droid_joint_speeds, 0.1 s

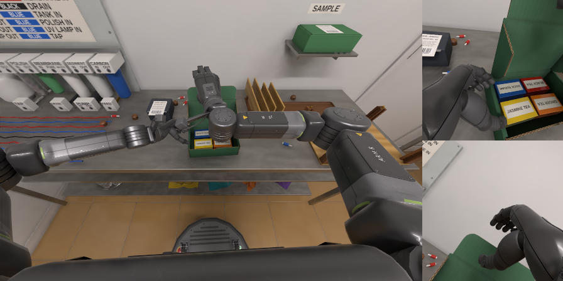R joints 78 25 -87 115 -15 -77 88, 553 20 284, 81 18 -56, 55 12 83, 63, tips 15 8 124, 21 86 125, 4 86 125, -13 87 121, -28 89 109. L joints 76 52 -98 110 33 -27 110, 496 85 87, 2 -71 -70, -100 -7 4, 68, tips 14 -5 124, 21 -88 125, 4 -87 125, -13 -88 122, -27 -90 109. Torso joints 293. Base. Head -3 50. Camera 88 -3 576, 60 -3 -80, -5 -100 0

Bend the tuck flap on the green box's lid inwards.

[-0.02, -0.14, -0.13, -0.72, -0.17, 0.53, 0.31, 0.34, 0.000, 0.000, 0.000, 0.000, 0.000, 0.000, 0.000, 0.000, 0.000, 0.000, 0.000, 0.000, 0.000, 0.000, 0.000, -0.05, 0.00, 0.00, -0.05, -0.05, 0.05, 0.00, 0.30, 0.000, 0.000, 0.000, 0.000, 0.000, 0.000, 0.000, 0.000, 0.000, 0.000, 0.000, 0.000, 0.000, 0.000, 0.000, -0.011, 0.000, 0.000, 0.00, 0.00, 0.00]
